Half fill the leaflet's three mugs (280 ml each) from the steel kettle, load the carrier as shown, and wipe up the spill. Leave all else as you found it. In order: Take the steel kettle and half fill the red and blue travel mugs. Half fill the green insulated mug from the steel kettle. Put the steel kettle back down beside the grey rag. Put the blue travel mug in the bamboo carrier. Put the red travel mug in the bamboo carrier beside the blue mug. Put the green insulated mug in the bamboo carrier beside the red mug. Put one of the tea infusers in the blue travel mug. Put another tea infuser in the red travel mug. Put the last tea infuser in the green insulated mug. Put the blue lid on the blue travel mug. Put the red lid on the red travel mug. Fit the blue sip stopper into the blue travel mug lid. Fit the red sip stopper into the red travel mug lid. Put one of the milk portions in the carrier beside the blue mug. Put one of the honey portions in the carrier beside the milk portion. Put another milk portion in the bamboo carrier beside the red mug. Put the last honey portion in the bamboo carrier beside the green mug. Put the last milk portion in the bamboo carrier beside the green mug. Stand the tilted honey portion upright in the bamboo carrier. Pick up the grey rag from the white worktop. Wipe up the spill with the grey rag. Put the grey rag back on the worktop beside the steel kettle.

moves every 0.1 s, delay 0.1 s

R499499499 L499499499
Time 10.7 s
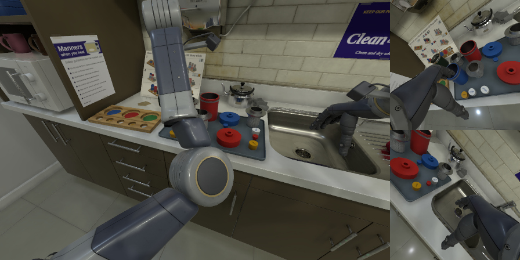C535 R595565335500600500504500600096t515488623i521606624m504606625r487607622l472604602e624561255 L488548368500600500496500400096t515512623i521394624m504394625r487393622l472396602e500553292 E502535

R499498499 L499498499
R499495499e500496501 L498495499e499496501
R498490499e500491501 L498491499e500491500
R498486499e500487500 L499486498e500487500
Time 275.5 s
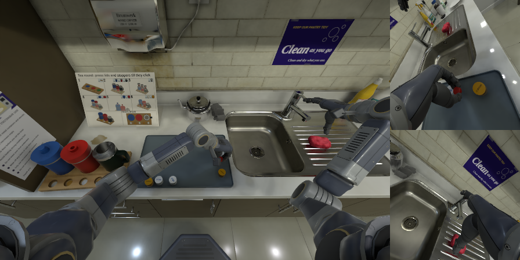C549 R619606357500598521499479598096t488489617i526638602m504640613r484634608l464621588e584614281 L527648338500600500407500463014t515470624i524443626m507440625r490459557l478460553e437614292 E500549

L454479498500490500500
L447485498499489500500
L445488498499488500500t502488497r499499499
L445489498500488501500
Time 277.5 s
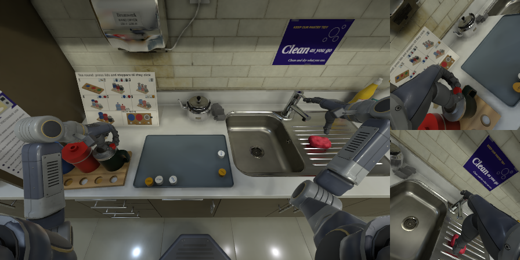C549 R619606357500598521499479598096t488489617i526638602m504640613r484634608l464621588e585614281 L413618335500600500471500404014t516470624i524443626m507440625r489458556l478459551e404620256 E500549

L446488498500488501500e482486497
L446488498500488501500e483486499
L447488498501488500500e484486500
L452490498501489500500e486487500
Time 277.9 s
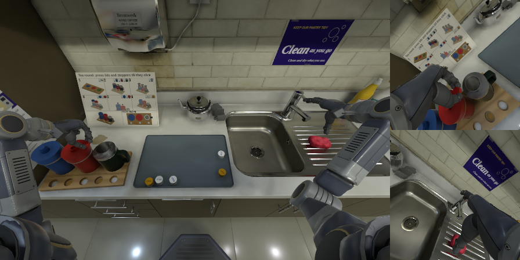C549 R619606357500598521499479598096t488489617i526638602m504640613r484634608l464621588e585614281 L390614335500600500489500401014t516470624i524443626m507440625r489458556l478459551e397615254 E500549

L461494498500491501500e489490500
L475497498500494501500
L490498499
hold
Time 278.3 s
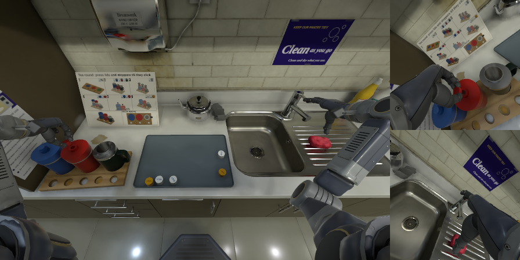C549 R619606357500598521499479598096t488489617i526638602m504640613r484634608l464621588e585614281 L375611334500600500500500400014t516470624i524443626m507440625r489458556l478459551e393610254 E500549

hold
hold
hold
hold
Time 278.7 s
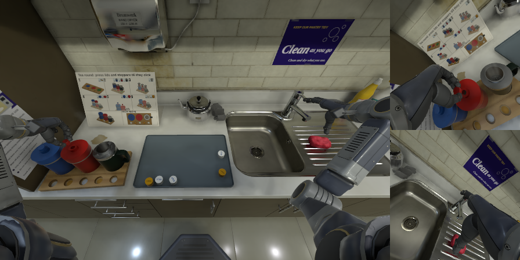C549 R619606357500598521499479598096t488489617i526638602m504640613r484634608l464621588e585614281 L375611334500600500500500400014t516470624i524443626m507440625r489458556l478459551e392610254 E500549

hold
hold
L502500499
hold
